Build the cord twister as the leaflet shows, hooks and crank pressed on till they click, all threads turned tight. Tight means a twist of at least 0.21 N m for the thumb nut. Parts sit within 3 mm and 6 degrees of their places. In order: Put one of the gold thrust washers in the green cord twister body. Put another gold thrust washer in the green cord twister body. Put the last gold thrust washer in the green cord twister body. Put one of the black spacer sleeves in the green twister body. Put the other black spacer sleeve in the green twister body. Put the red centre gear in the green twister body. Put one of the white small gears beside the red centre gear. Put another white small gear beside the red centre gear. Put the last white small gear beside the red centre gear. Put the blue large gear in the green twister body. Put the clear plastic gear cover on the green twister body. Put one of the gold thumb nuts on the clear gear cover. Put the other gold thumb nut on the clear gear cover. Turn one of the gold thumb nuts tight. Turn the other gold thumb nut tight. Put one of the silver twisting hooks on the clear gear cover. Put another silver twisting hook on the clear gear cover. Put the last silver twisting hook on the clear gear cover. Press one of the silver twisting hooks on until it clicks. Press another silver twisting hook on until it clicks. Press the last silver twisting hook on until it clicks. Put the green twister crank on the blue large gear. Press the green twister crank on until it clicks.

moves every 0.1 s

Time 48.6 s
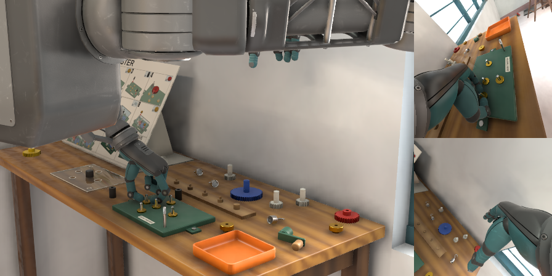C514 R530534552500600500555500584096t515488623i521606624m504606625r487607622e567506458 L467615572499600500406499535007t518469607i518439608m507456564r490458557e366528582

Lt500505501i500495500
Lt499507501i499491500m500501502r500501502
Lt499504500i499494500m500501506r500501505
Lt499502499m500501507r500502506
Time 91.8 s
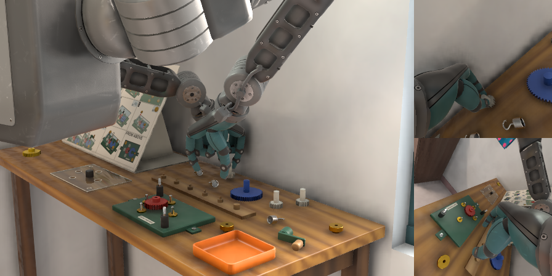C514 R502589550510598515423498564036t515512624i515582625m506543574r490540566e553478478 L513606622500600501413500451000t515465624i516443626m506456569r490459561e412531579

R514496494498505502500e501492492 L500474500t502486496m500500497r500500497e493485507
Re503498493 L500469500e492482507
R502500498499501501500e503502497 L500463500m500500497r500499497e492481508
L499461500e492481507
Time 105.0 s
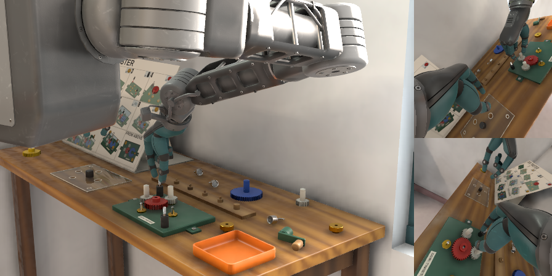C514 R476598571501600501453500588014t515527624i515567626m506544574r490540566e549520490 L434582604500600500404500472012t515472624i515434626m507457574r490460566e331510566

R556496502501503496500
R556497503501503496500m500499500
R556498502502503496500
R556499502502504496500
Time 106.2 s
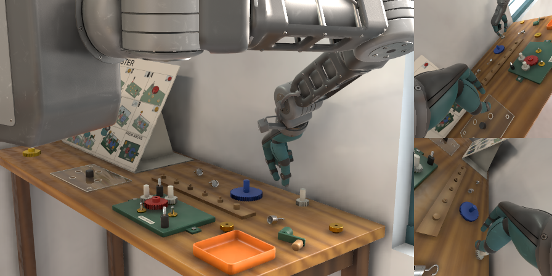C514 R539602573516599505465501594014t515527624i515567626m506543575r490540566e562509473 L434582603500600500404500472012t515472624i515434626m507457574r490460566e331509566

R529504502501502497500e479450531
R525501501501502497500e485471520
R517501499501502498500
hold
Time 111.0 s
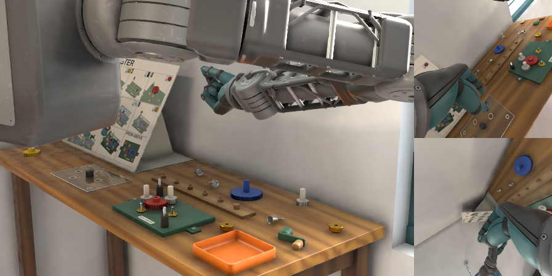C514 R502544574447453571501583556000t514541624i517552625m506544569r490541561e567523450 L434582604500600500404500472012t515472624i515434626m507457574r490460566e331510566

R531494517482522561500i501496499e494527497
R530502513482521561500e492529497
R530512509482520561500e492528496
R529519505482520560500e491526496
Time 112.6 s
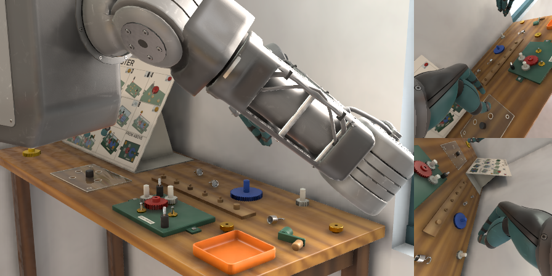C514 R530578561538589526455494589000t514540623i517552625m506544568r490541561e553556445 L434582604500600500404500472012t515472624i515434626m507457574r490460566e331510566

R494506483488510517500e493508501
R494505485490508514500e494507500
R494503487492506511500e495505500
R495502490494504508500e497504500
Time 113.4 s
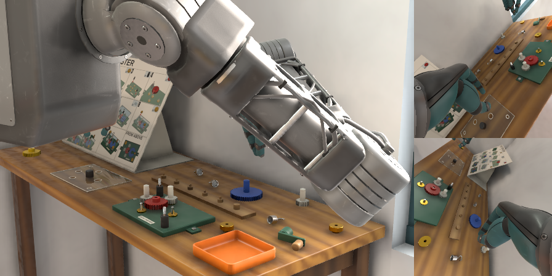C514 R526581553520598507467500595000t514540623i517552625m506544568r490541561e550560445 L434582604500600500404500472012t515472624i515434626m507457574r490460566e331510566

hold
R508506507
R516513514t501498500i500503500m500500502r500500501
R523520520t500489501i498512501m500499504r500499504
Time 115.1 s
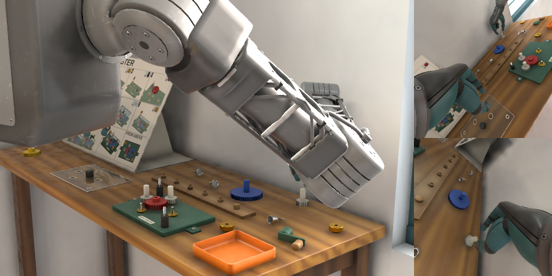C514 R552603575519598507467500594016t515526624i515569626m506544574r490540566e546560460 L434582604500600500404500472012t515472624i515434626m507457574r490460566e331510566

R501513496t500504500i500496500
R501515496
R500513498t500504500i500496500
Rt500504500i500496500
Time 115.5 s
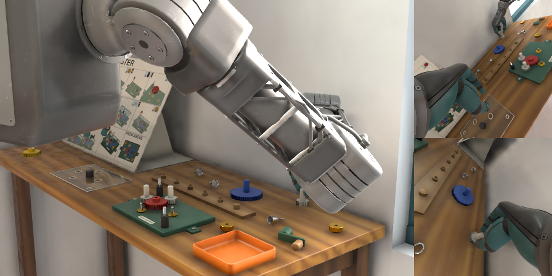C514 R552609573519598507467500594010t515530624i515565626m506544574r490540566e545561459 L434582604500600500404500472012t515472624i515434626m507457574r490460566e331510566

R500503500i500496500
Rt500503500i500496500
Rt500504500i500496500
Rt500504500i501496500
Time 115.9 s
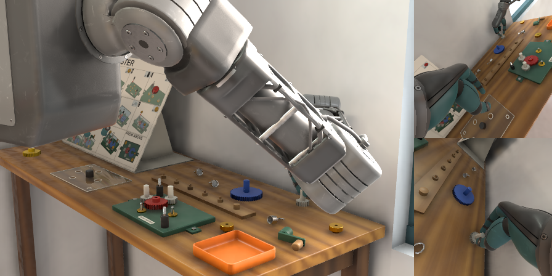C514 R552609573519598507467500594003t515534624i515560626m506544574r490540566e545561459 L434582604500600500404500472012t515472624i515434626m507457574r490460566e331510566

Rt500504500i501496500
Rt500500499i500499500
Rt501505498i501494498m500500499r500500499
R499499499t501511496i502488495m500500497r500500497
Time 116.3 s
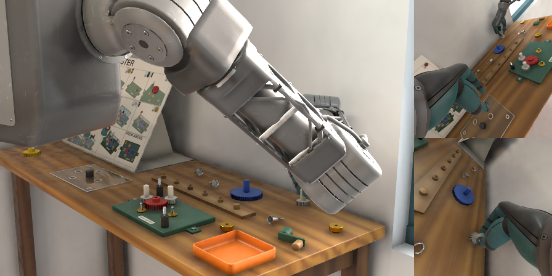C514 R552609573519598507467500594001t515535624i516558626m506544574r490540565e545561459 L434582604500600500404500472012t515472624i515434626m507457574r490460566e331510566

R495490499t501514496i502486495
R487481498m500500497r500500497
R471481495t502514496m500500497r500500497
R455488491499500500500i502487495m500500497
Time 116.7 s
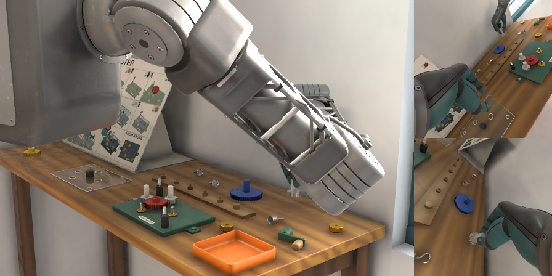C514 R544603572519598507467500595000t514536624i516558625m506544570r490540561e545561458 L435582604500600500404500472012t515472624i515434626m507457574r490460566e331510566

R445494489m500500497r500500497
R443493490
R444493490t503513495m500500497r500501497
R443492489
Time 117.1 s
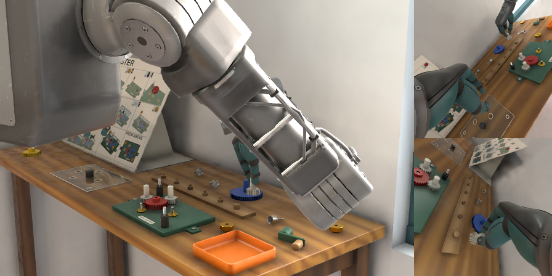C514 R521600568520598506467500595000t514536624i516557625m506544566r490541558e541566456 L434582604500600500404500472012t515472624i515434626m507457574r490460566e331510566

R444493489
R443493489m500500497r500501499
R444493490
R444493490
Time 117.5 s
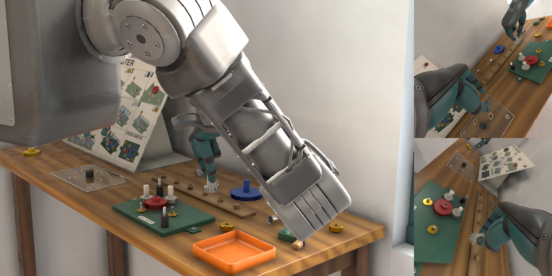C514 R498597563520598506468500595000t515536624i516557625m507544563r490542557e534571458 L434582604500600500404500472012t515472624i515434626m507457574r490460566e331510566

R444493489m500501499r500501499
R444493489
R445498489
R448504490
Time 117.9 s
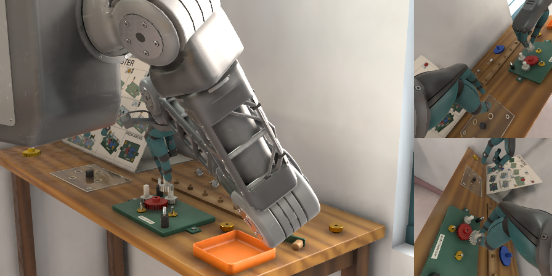C514 R476595559520598506467501595000t515536624i516557625m507545563r490543556e525575462 L434582604500600500404500472012t515472624i515434626m507457574r490460566e331510566

R457509492
R469511494
R484508497
hold
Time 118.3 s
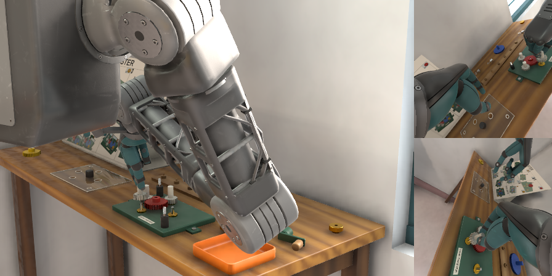C514 R465599557520598506468501595000t515536624i516557625m507545563r490543556e517578464 L434582603500600500404500472012t515472624i515434626m507457574r490460566e331510566

hold
hold
R501503499502500502500t504514496
R503506499503500503500
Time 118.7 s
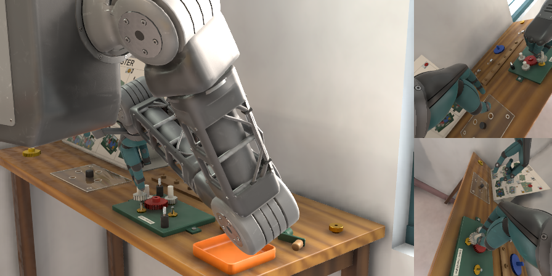C514 R465599557518598508468499595000t515536624i516557625m507545563r490543556e518578463 L434582604500600500404500472012t515472624i515434626m507457574r490460566e331510566

R503510499503500502500
R502511500
R500512500
R500512500
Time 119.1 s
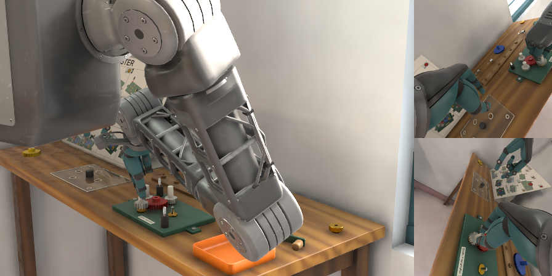C514 R466604557517598510468496595000t516536624i516557625m507545563r490543556e518579459 L434582604500600500404500472012t515472624i515434626m507457574r490460566e331510566

R500508500
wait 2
Rt502510497i501491497
Rt501503499i501497499
Rt500499500i500501500
Rt500497500i500503500
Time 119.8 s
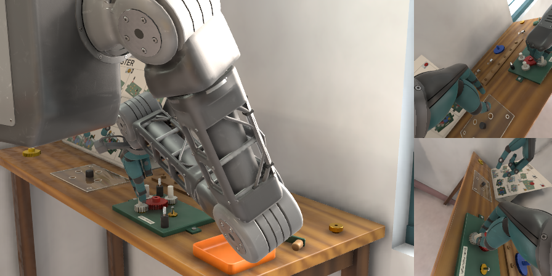C514 R466605557517598510468496595003t515534624i516559625m507545563r490543556e518579459 L434582604500600500404500472012t515472624i515434626m507457574r490460566e331510566

Rt500495500i499505500
Rt500493500i499507500m500499505r500498504
Rt500495500m500499504r500497506
Rm500499507r500498508
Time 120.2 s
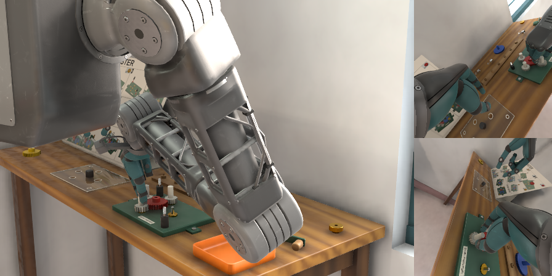C514 R466605557517598510468496595012t515528624i515566625m507544567r490540561e518579459 L434582604500600500404500472012t515472624i515434626m507457574r490460566e331510566

R500498500m500500504
R500488500m500501504r500500504
R502479502t500499500i500501500m500500502
R514479511499500501500m500500502
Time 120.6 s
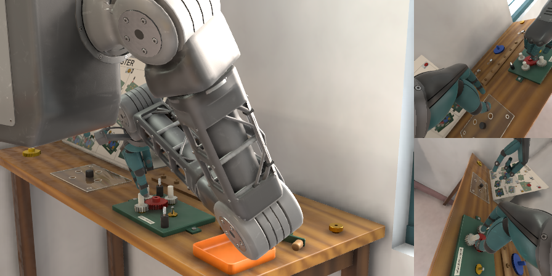C514 R466601557517598510468496595013t515528624i515567625m507544571r490540565e518579460 L434582603500600500404500472012t515472624i515434626m507457574r490460566e331510566

R528485521498500502500m499500502
R540490528498500503500t500499500m499500502
R543492530498500503500
R544493530498500503500m500500502
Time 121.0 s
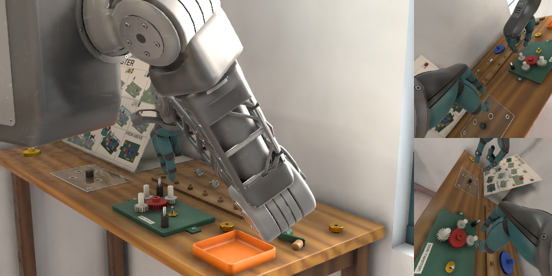C514 R482596568513599506467498595014t515526624i515567625m506544573r490540566e524574465 L434582604500600500404500472012t515472624i515434626m507457574r490460566e331510566

R544494530498500503500m500500501
R546497530499500503500
R547500528499500503500
R547505525498500504500
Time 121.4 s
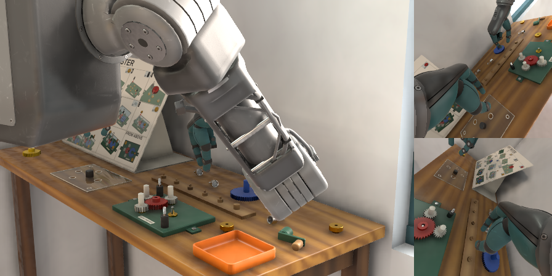C514 R500595580509600504467499594014t515526624i515568625m506544574r490540566e529569471 L434582604500600501404500472012t515472624i515434626m507457574r490460566e331510566

R548510522497500505500
R547514519497500505500
R545516516498500504500
R537515512499500503500
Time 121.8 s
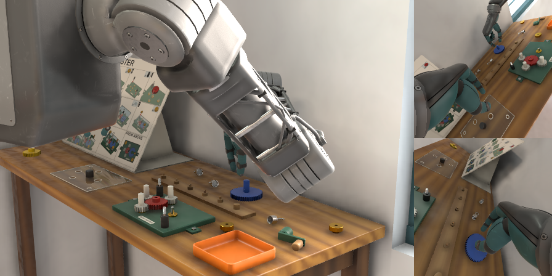C514 R519601587502600500467501594014t515526624i515568625m506544574r490540566e532563476 L434582604500600501404500472012t515472624i515434626m507457574r490460566e331510566

R527511509499501503500
R514506505
R505502502
hold
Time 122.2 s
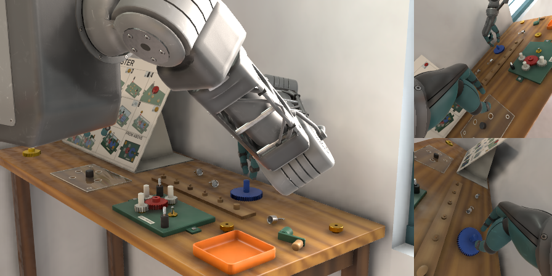C514 R524603589499600499468500595014t515526624i515568625m506544574r490540566e533561478 L434582604500600500404500472012t515472624i515434626m507457574r490460566e331510566

hold
R498507499
R496514499500499499500t500504500i500495500
R496517498
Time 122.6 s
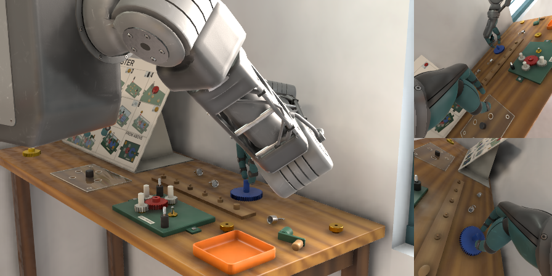C514 R523607589500600499467501594011t515528624i515565626m506544574r490540566e532562478 L434582604500600500404500472012t515472624i515434626m507457574r490460566e331510566

R497513499t500504500i500495500
R499508500t499504500i500494500
Rt500503500
R500501500t500504500i501494500
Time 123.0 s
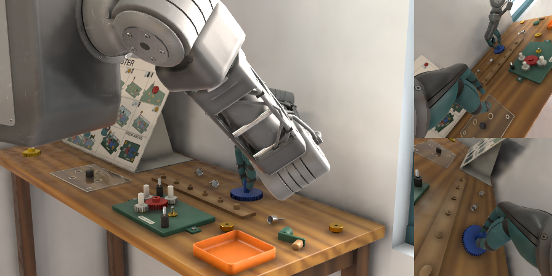C514 R523610588500600499467501594004t515532624i516559626m506544574r490540566e531563477 L434582604500600500404500472012t515472624i515434626m507457574r490460566e331510566

Rt500504500i501494500
Rt500504499i501494498
Rt501512496i502486494m500500498r500501498
Rt502520492i503480490m500500497r500500497
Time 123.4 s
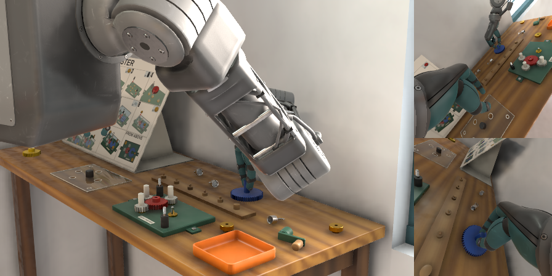C514 R523610588500600499467501594002t515533624i516557625m506544573r490541565e531563477 L434582604500600500404500472012t515472624i515434626m507457574r490460566e331510566

R500500500t503522491i504479490m500500497r500500497
R500498500t503523491i504479491m500500497r500500497
R498488499m500500497r500500497
R494478495m500500497r500500497
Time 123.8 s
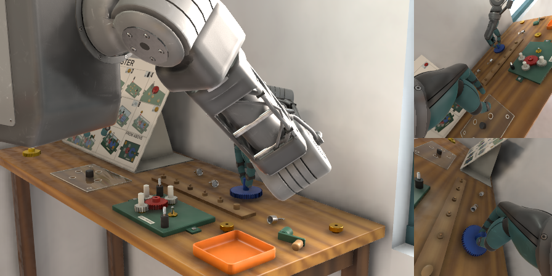C514 R522607588500600500467501594001t515534624i517557625m506544569r490540561e531563477 L434582604500600500404500472012t515472624i515434626m507457574r490460566e331510566

R485474486m500500497r500501497
R475475476
R467476470t503521492m500500497r500501497
R465477468e506507480
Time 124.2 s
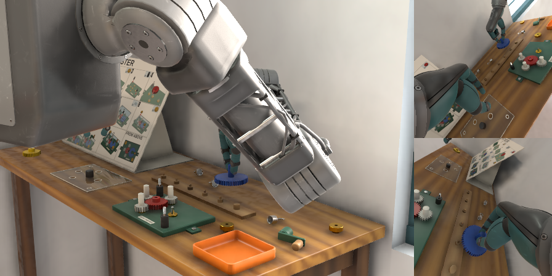C514 R512597578501600500467500594001t515534624i517557625m506544566r490542557e534566471 L434582603500600500404500472012t515472624i515434626m507457574r490460566e331510566

R464481468m500500497r500501498
R464487466
R463498465499500501500
R462507465
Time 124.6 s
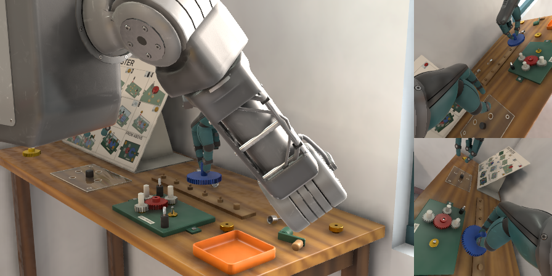C514 R499592566501600500467500594001t515534624i517557625m506544564r490543556e534569462 L434582604500600500404500472012t515472624i515434626m507457574r490460566e331510566

R464513467
R466515469
R473513475t504522492m500501499r500501500
R480510482
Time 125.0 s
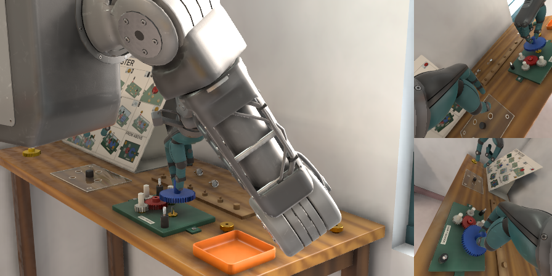C514 R484598553500600499467501595002t515534624i517557625m506545563r490543556e531575453 L434582603500600500404500472012t515472624i515434626m507457574r490460566e331510566

R489505490
hold
R500500500
hold
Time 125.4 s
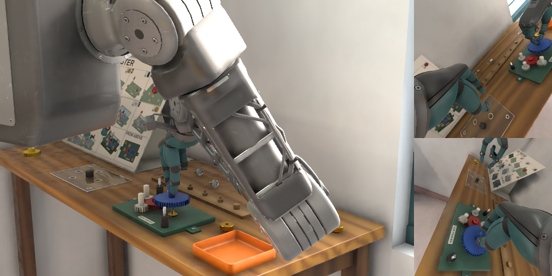C514 R482599551500600499467501594002t515534624i517557625m506545563r490543556e530576452 L434582604500600500404500472012t515472624i515434626m507457574r490460566e331510566

hold
R501502499501500502500
R503505499502500503500
R503509498
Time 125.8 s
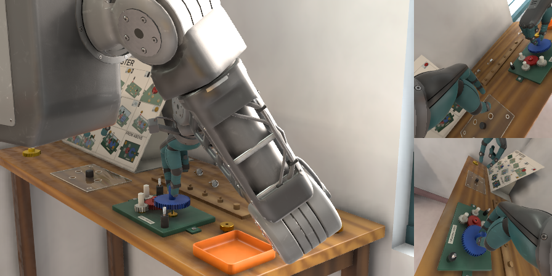C514 R483600551498600501467499594002t515534624i517557625m506545563r490543556e530576450 L434582603500600500404500472012t515472624i515434626m507457574r490460566e331510566

R501511499
R499512500
R500511500
R501507500
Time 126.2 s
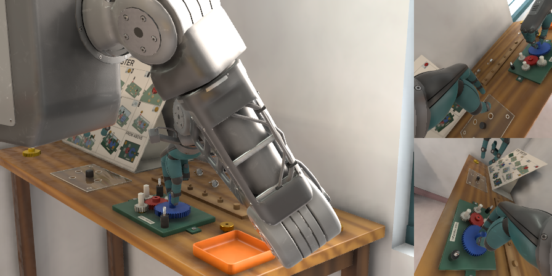C514 R483605551497600501467498594002t515535624i517557626m506545563r490543556e529576448 L434582604500600500404500472012t515472624i515434626m507457574r490460566e331510566

R501503500
hold
hold
Rt503516494i502483493
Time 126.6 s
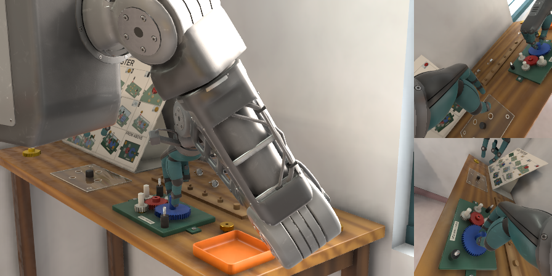C514 R483605551497600501467498594002t515535624i517557626m506545563r490543556e529576448 L434582604500600500404500472012t515472624i515434626m507457574r490460566e331510566

Rt501506498i501494498
Rt500499500i501501500
Rt500497500i501503500
Rt500495500i500505500
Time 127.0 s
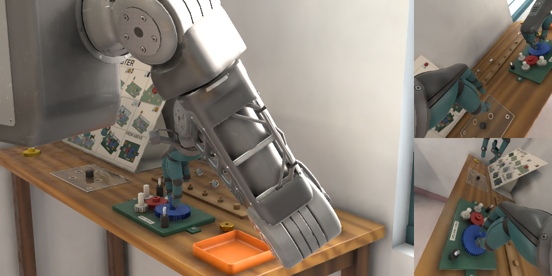C514 R483605551498600501467498594005t516532624i517559626m506545563r490543556e529576448 L434582604500600500404500472012t515472624i515434626m507457574r490460566e331510566

Rt500493500i499508499m500498503r500498504
Rt499497501i498506500m500499504r500497506
Ri499503500m500499507r500497507
R500498500t500501500i499500500m500500504r500499506 L499501501t500504500i500496500
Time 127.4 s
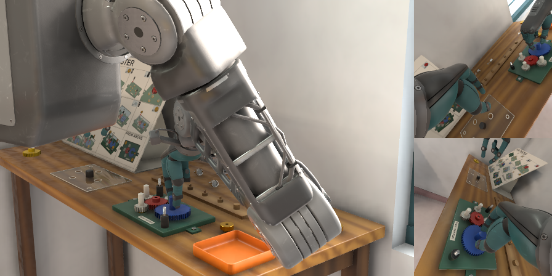C514 R483605551498600501467498594013t515528625i515567625m506544568r490540563e529576448 L434582604500600500404500472012t515472624i515434626m507457574r490460566e331510566

R501488500 L496509508500497500500
R504478499500501500500m500500502r500500502 L492519517500494500500
R517475496500503500500r500500501 L489529526499492500500
R532478492499505500500m500500502 L486535531500491500500
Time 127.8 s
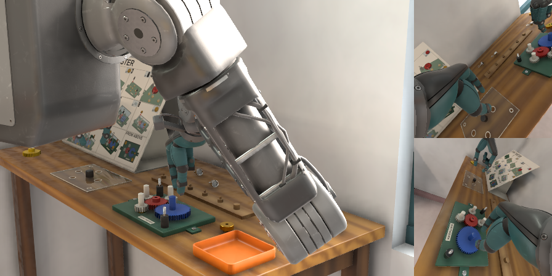C514 R487597550498600501470498595012t515528624i515566625m506543571r490540566e531575448 L431590611500600500407500464018t515476624i515430626m507457575r490460566e332511567

R543480489499506499500m500500502 L485538533500490501500
R548481488499507499500m500500502 L485537532500490501500
R549482489499508499500m500500502 L487530528500492500500
R549482489499508499500m500500502 L490522521501494500500
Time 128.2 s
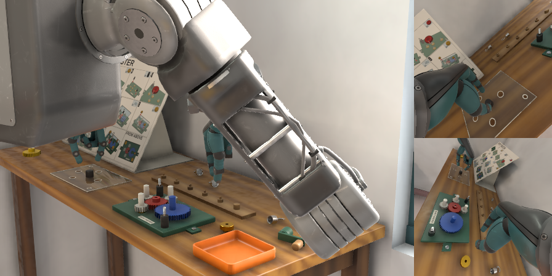C514 R507590545499600500480500598012t515528624i515566625m506543573r490540566e540570442 L425604623499600499412499453018t515476624i515430626m507457575r490460566e336514570

R548482488499507499500 L495512511501496500500
R546483489499507499500 L498505504
R538486491499506499500
R528490494500504500500
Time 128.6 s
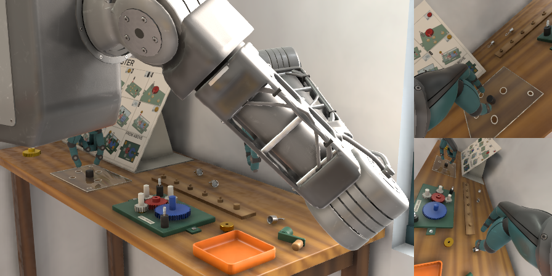C514 R522584541500600499488501599012t515528624i515566625m506543574r490540566e547564435 L424606625499600500413499451018t515476624i515430626m507457575r490460566e337515571

R515495496500502500500
hold
R500500500
hold
